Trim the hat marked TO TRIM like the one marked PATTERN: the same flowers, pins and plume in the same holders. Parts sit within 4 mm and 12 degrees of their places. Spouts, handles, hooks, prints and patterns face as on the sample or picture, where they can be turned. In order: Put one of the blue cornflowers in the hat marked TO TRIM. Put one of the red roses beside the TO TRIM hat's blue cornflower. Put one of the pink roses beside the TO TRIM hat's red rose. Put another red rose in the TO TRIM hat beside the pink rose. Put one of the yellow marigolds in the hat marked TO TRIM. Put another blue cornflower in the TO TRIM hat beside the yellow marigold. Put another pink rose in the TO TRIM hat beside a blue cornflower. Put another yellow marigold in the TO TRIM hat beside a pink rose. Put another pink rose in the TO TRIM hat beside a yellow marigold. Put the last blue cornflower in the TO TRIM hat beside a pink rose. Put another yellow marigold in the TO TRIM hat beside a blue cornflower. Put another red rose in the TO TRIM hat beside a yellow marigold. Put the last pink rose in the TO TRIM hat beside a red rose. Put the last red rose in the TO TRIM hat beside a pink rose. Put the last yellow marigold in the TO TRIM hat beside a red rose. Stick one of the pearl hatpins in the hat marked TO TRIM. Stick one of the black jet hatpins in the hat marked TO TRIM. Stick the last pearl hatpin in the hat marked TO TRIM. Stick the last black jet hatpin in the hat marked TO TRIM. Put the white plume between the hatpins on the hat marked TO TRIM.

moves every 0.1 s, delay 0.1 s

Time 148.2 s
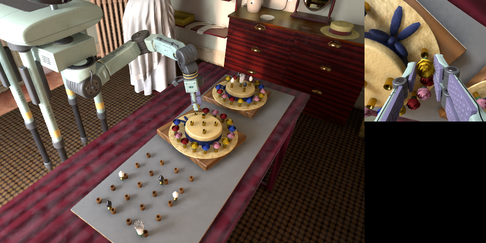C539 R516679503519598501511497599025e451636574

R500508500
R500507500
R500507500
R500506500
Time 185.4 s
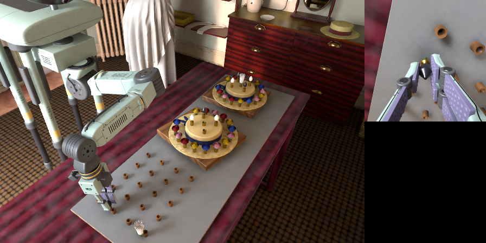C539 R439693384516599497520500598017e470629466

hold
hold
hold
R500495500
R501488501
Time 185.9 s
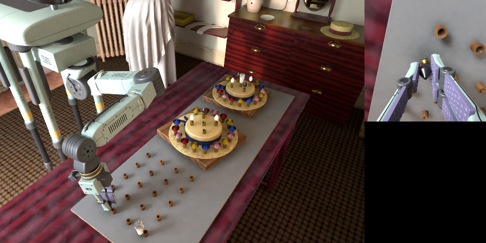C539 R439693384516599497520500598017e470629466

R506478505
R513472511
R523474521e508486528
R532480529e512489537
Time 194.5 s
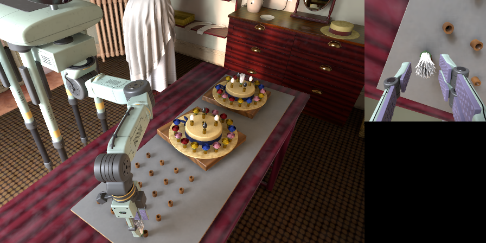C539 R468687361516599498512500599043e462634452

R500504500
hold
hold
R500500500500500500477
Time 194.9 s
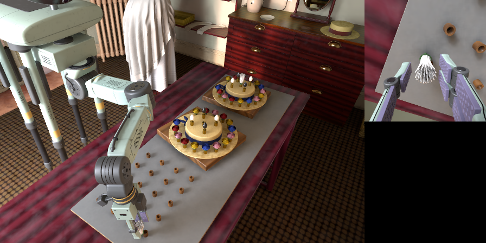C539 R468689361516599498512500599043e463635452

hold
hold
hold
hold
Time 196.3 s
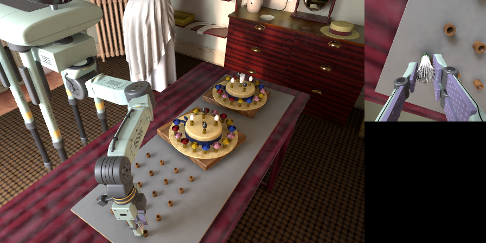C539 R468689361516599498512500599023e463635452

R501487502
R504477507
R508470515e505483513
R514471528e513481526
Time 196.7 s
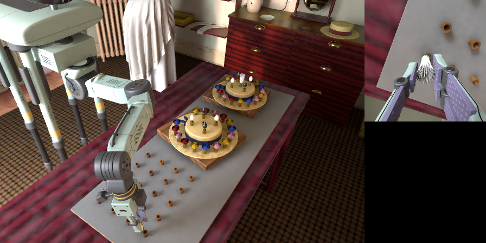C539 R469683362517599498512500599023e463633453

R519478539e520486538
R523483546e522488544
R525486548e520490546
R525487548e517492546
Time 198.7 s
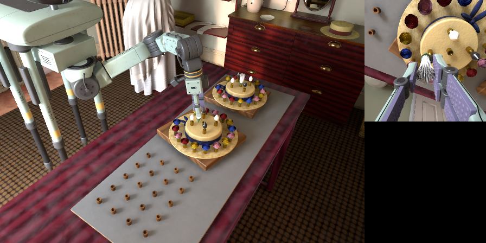C539 R517653462516599498512501599023e471622541

R514512525e496509516
R507514514
R502511505
R501506501
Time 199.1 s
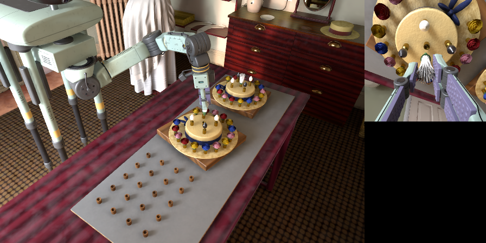C539 R523657474516599498512500599023e469626548

hold
hold
hold
R500507499
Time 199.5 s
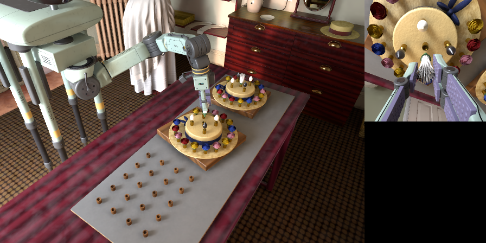C539 R523658474516599498512500599023e469627549

R500513499
R500515500
R500513500
R500510500
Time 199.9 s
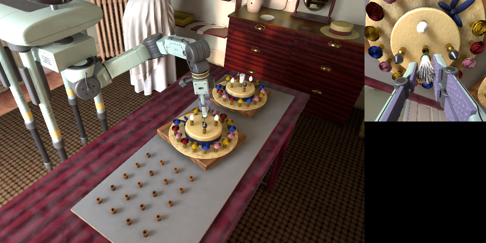C539 R523663474516599498512500599023e469629550

R500508500
R500507500
R500507500
R500506501
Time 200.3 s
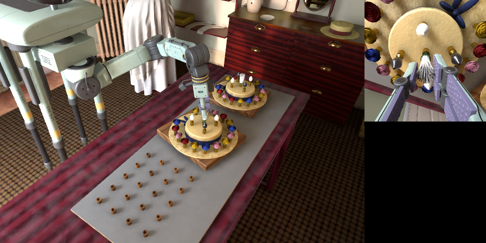C539 R523667474516599498512500599023e470632550

R500505501e498499503
R500503500
R500502499
hold
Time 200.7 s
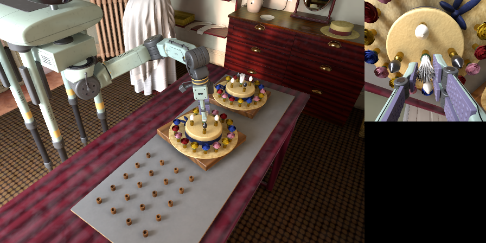C539 R523669474516599498512500599023e469632551

R500501500
hold
hold
R500501500500500500518
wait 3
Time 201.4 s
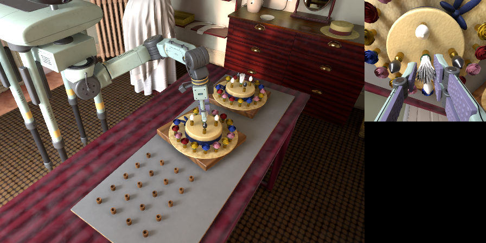C539 R523669474517599498512500599032e469632551

hold
hold
R500497500
R500492500
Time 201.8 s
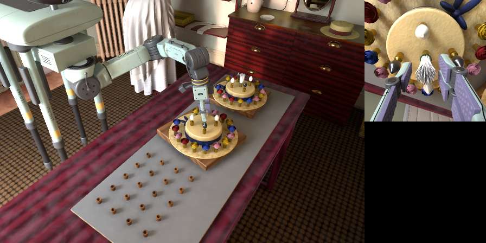C539 R523669474516599498512500599041e469632551

R499482499
R498470498
R491464493
R479466482e498478488
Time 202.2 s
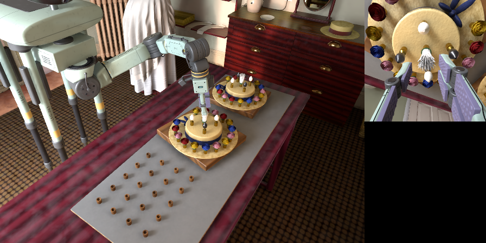C539 R521657473517599498512500599041e469627548

R469472474500500500529e498478486
R464477471e499481484
R463481470e500484483
R462483469e501484480
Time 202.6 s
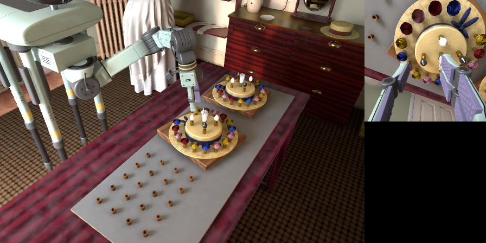C539 R509647462517599498511500599052e469620543

R465487471e501486481
R470490475e500488483
R479496483
R487501490
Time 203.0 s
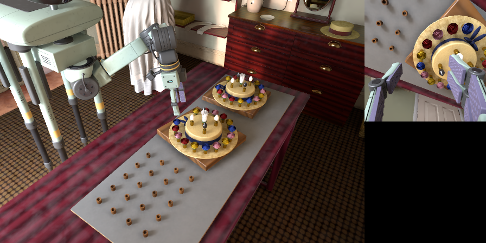C539 R495642450517599498512500599070e469614535

R494503495
hold
hold
R500500500
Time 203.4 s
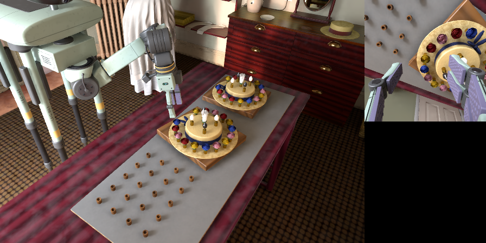C539 R492643448517599498512500599070e469613534

hold
hold
hold
hold
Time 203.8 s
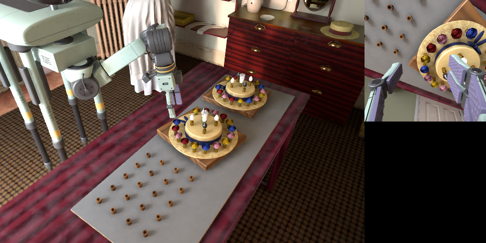C539 R492643448517599498512500599070e469613534

hold
hold
hold
hold
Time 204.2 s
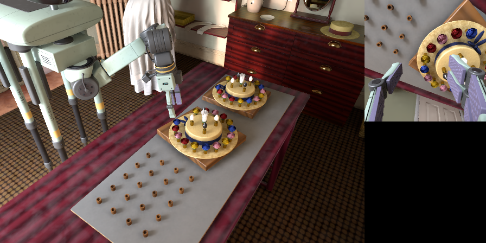C539 R492643448517599498512500599070e469613534

done
